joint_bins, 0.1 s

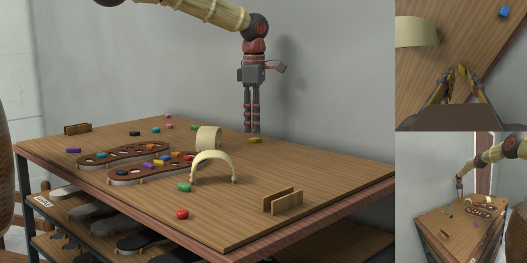R joints 26 69 18 25 0 68 -141, 785 -373 70, 0 0 -100, 91 41 0, 34. Torso joints 347. Base. Camera -279 -1153 369, 71 67 -24, 68 -73 -3

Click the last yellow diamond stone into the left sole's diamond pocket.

128 127 129 128 128 126 131 65 128 128 128 128
